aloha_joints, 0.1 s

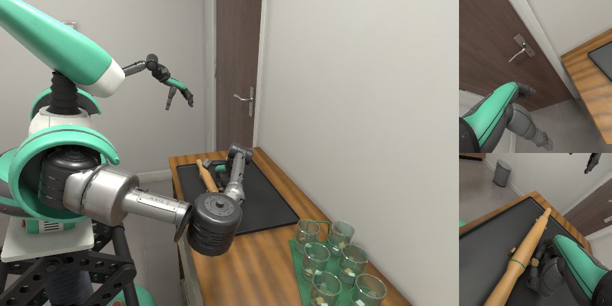R joints 83 40 -79 97 95 -59 -35, 503 -27 824, 0 -1 -100, 9 100 -1, 8, tips 18 30 106, 18 62 107, 7 44 70, -10 40 62, -21 39 56. L joints 73 88 -41 109 81 -76 25, 504 417 1022, 0 0 -100, -100 -7 0, 96, tips 15 12 123, 21 -104 125, 4 -107 126, -13 -107 122, -28 -103 103. Torso joints 185. Base. Camera 117 -775 1387, 43 79 -44, 88 -47 2
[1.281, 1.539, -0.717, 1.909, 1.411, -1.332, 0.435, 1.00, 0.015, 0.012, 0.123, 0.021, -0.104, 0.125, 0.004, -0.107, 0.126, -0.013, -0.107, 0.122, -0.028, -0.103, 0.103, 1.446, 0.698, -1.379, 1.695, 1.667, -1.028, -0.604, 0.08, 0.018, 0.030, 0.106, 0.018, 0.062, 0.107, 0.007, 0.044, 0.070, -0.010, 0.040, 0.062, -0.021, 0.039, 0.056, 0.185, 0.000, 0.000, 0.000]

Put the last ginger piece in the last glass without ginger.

[1.281, 1.539, -0.717, 1.910, 1.411, -1.332, 0.436, 1.00, 0.015, 0.012, 0.123, 0.021, -0.106, 0.124, 0.004, -0.107, 0.126, -0.013, -0.107, 0.122, -0.028, -0.105, 0.103, 1.469, 0.817, -1.330, 1.759, 1.697, -1.066, -0.567, 0.00, 0.018, 0.033, 0.105, 0.019, 0.058, 0.106, 0.007, 0.044, 0.068, -0.010, 0.040, 0.059, -0.021, 0.039, 0.055, 0.185, 0.000, 0.000, 0.000]
